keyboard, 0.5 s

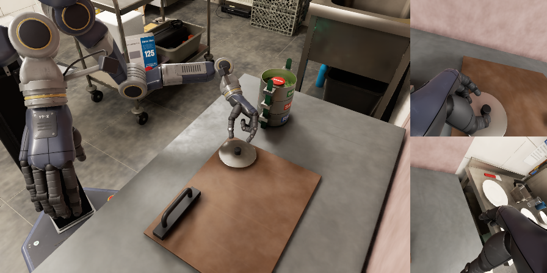R -223 423 328, 0 100 0, 17 0 -99, 96, tips 15 -12 123, 21 106 124, 4 106 125, -13 107 122, -28 104 102. L 107 671 693, -26 60 -76, -95 0 33, 24, tips 15 -19 124, 15 -74 126, 6 -43 74, -10 -40 66, -22 -39 59. Base. Camera 738, 0 70 72, 100 1 0

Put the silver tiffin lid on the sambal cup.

L> a1 f7 s3 x7 thumb 0 -5 0 index 0 6 1
